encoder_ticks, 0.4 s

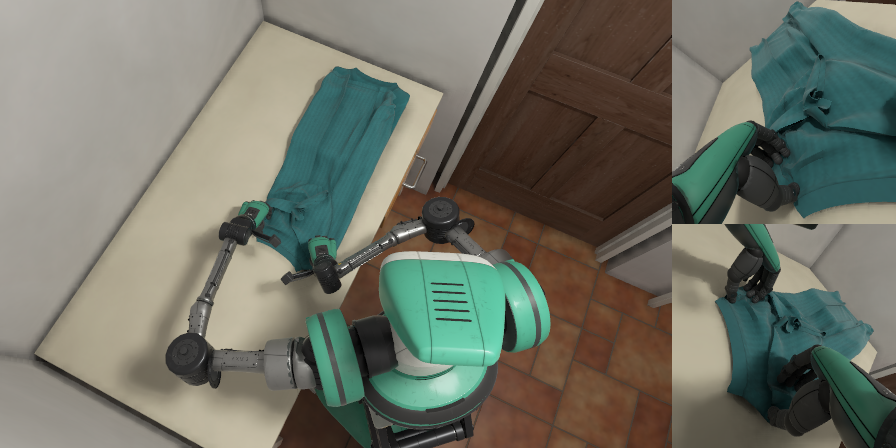R joints 77 -6 -96 100 30 -105 108, 370 161 817, 5 0 -100, 99 -12 5, 35, tips 15 20 124, 21 69 126, 4 71 125, -12 70 122, -27 74 109. L joints 63 76 -69 107 79 -40 -3, 515 287 817, 3 -1 -100, -84 54 -3, 35, tips 14 -21 125, 21 -72 125, 4 -69 125, -12 -70 122, -28 -70 109. Torso joints 211. Base. Camera -39 242 2187, 34 -11 -93, -27 -96 2
2924,1982,961,3180,2391,852,3278,35,15,20,124,21,69,126,4,71,125,-12,70,122,-27,74,109,2763,2915,1267,3270,2948,1590,2018,35,14,-21,125,21,-72,125,4,-69,125,-12,-70,122,-28,-70,109,211,0,0,2048

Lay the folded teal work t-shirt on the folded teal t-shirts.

2921,1987,960,3180,2392,862,3274,19,15,27,124,21,58,125,4,63,125,-13,62,122,-27,67,109,2762,2910,1264,3264,2946,1585,2017,20,15,-29,125,21,-64,126,4,-61,125,-12,-61,122,-28,-62,109,211,0,0,2048
